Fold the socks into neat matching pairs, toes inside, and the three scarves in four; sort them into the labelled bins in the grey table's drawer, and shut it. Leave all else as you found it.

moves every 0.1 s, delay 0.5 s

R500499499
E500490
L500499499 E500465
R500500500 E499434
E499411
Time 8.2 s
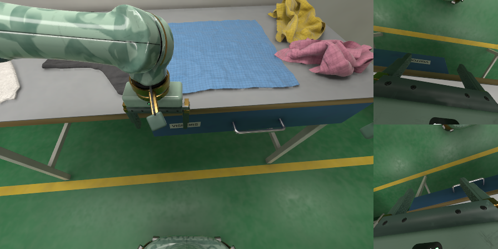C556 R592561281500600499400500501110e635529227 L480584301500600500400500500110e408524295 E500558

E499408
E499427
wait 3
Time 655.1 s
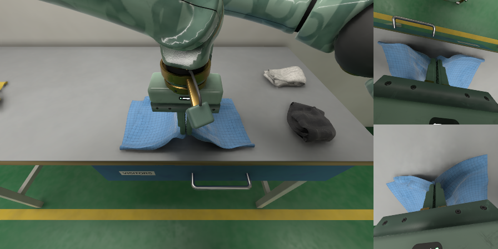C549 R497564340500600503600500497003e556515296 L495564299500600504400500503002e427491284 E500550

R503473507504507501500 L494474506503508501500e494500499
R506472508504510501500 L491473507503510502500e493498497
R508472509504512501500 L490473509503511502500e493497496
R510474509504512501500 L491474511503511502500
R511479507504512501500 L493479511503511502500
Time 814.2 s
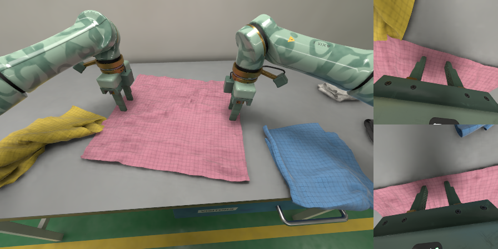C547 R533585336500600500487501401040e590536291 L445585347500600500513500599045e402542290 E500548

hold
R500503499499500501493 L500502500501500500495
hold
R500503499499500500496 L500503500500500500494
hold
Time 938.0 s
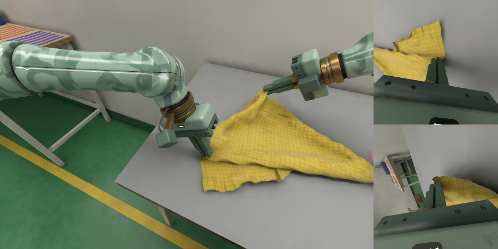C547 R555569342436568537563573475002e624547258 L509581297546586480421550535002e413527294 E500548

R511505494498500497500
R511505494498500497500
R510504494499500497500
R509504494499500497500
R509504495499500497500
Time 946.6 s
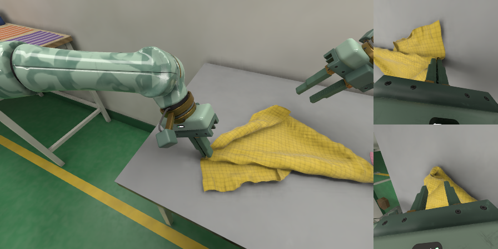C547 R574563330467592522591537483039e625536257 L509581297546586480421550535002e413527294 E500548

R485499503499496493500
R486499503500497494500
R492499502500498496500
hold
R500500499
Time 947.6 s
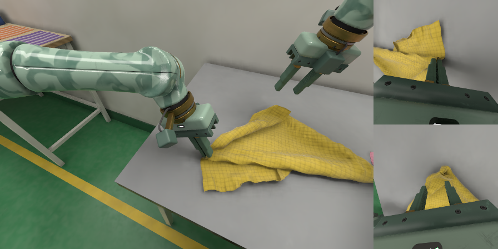C547 R563561333488598515599513495042e615529272 L509581297546586480421550535002e413527294 E500548

R496500500498509500500
R496501500498510499500
R496501500497511499500
R495501500497512499500
R495501501497513499500
R495502501497514499500
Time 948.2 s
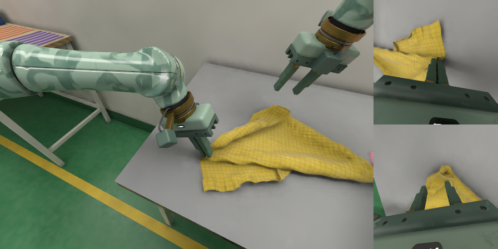C547 R562561333489598514598513487042e614529273 L509581297546586480421550535002e413527294 E500548

R495503500497515499500
R495504500497515499500
R496505500496516499500
R496505500496516499500
R496506500496516499500
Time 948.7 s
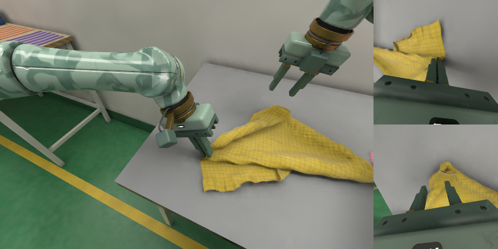C547 R560562334494599512593510464042e610529276 L509581297546586480421550535002e413527294 E500548

R496506500496517499500
R497507499496517499500
R498508499497516499497
R498508499497516499497
R498508499496516499500
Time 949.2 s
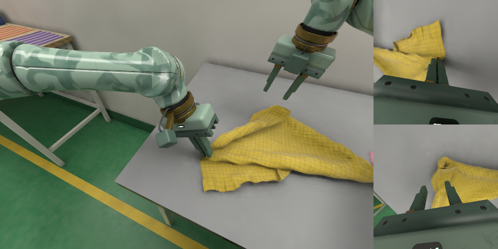C547 R557564334498600506578505437042e606530280 L509581297546586480421550535002e413527294 E500548

R498508499496516499500
R498509499497515499500
R499509499497514499500
R500509499497513500500
R500511499498508500500
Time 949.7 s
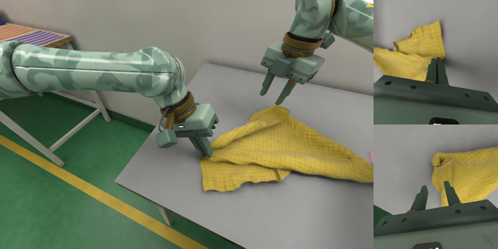C547 R556569334501600500554499416039e603532282 L509581297546586480421550535002e413527294 E500548

R500513499
R500514499
R500515499
R500514499
R500512499
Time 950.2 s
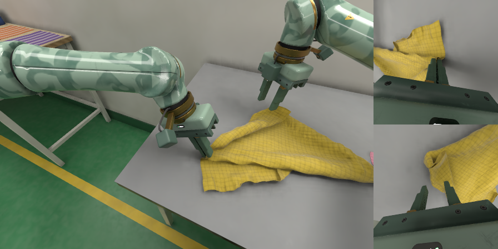C547 R555575334501600494529493405039e602536284 L509581297546586480421550535002e413527294 E500548

R500507500
hold
R500499499
hold
hold
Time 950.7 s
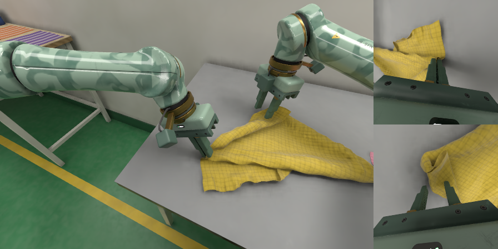C547 R555583334502600493529493404039e602541283 L509581297546586480421550535002e413527294 E500548

R500500500
R500501500
R500501499
R500501499
R500502499
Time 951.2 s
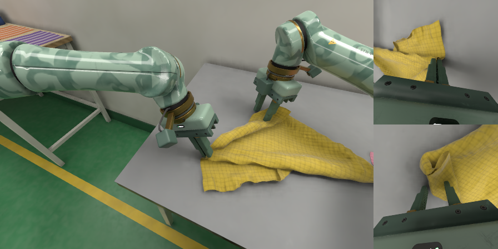C547 R555584334502600493529493404039e602541283 L509581297546586480421550535002e413527294 E500548

hold
R500501500
R500501500
R500502499
R500502499500500500496
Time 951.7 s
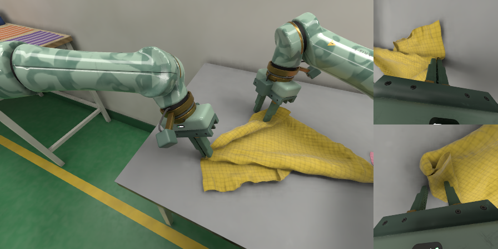C547 R555585334502600493529493404039e602542283 L509581297546586480421550535002e413527294 E500548

hold
R500502498500500500495
R500502497
R501501496499500500493
R501501496
R501502497499500500497
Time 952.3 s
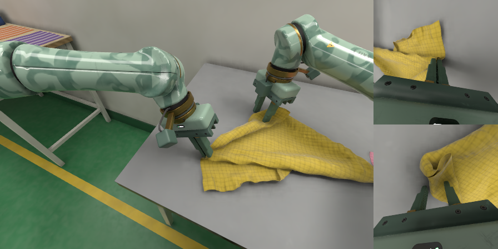C547 R555586334502600494529494404035e603542283 L509582297546586480421550535002e413527294 E500548

hold
R501501497499500500493
R501501496
R500502497500500500497
hold
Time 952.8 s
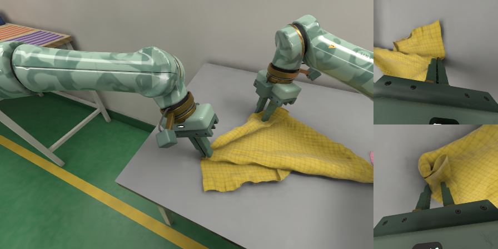C547 R555586333501600494529494404022e603542283 L509581297546586480421550535002e413527294 E500548

R501502498
hold
hold
R500502498500501500494
R500502498500501500494
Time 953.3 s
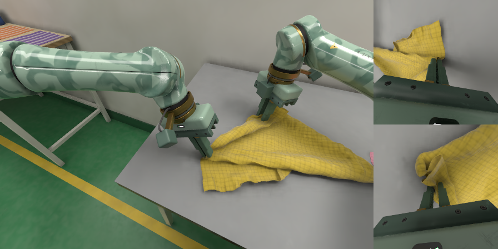C547 R555586332502600494529494404012e604542282 L509581297546586480421550535002e413527294 E500548

hold
hold
hold
hold
hold
hold
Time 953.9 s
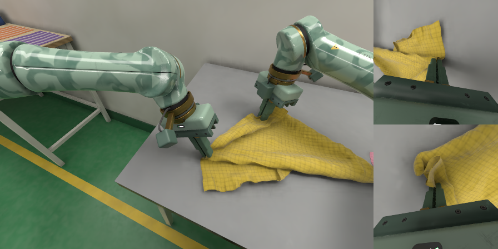C547 R556586332502600494528494404003e604542282 L509581297546586480421550535002e413527294 E500548

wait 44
R500495499
R500491499
R500487499500500500495
R500485498
R500484497
R500485497
R500486497504500501500
R500487497508500502500
R500487497511499503500
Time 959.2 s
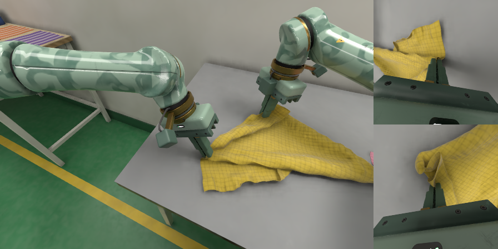C547 R556581331502600494528494404002e604539282 L509581297546586480421550535002e413527294 E500548

R500488497512500504500
R501489495512500504500
R502489494512500504500
R502489493512500503500
R502490492512500503500
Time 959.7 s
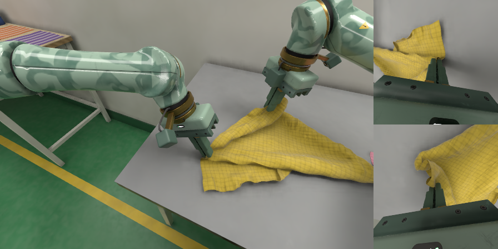C547 R556573330499600505529505404002e608537279 L509581297546586480421550535002e413527294 E500548

R502493492511500503500
R503494492510500503500
R503495492510500503500
R502496491509500503500
R502497492508500502500
